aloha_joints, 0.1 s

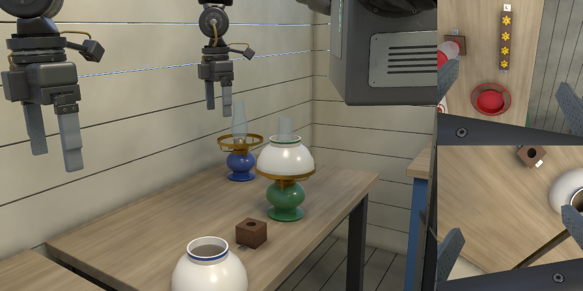R joints 112 32 -113 133 -69 6 157, 401 -212 1114, 0 0 -100, -53 85 0, 110. L joints 120 35 -128 106 -65 18 -148, 520 298 1143, 0 0 -100, -82 57 0, 110. Torso joints 879. Base. Camera 193 747 1279, 21 -94 -26, -98 -20 -5
[2.095, 0.612, -2.230, 1.852, -1.133, 0.312, -2.583, 1.00, 1.954, 0.550, -1.977, 2.327, -1.206, 0.104, 2.739, 1.00, 0.879, 0.000, 0.000, 0.000]

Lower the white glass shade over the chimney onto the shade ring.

[2.095, 0.612, -2.230, 1.853, -1.133, 0.312, -2.583, 1.00, 1.845, 0.416, -1.978, 2.276, -1.188, 0.006, 2.820, 1.00, 0.879, 0.000, 0.000, 0.000]
